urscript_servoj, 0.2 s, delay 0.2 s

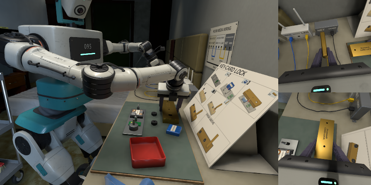R joints 77 1 -77 59 -83 72 -52, 502 145 31, -13 52 -84, 97 25 0, 69. L joints 108 92 -104 135 -118 75 61, 435 401 104, 55 14 -82, 26 -97 0, 21. Torso joints 238. Base. Camera 609 -606 344, -32 90 -30, 94 35 4
servoj([1.3380, 0.0191, -1.3446, 1.0306, -1.4442, 1.2626, -0.8998]) # right
rq_move(118) # right
servoj([1.8841, 1.6095, -1.8189, 2.3493, -2.0525, 1.3057, 1.0608]) # left
rq_move(212) # left
set_torso([0.238])
set_base([0.000, 0.000, 0.0000])

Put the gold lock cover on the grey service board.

servoj([1.3360, 0.0221, -1.3452, 1.0339, -1.4445, 1.2618, -0.8998]) # right
rq_move(88) # right
servoj([1.8845, 1.6103, -1.8182, 2.3510, -2.0535, 1.3063, 1.0615]) # left
rq_move(232) # left
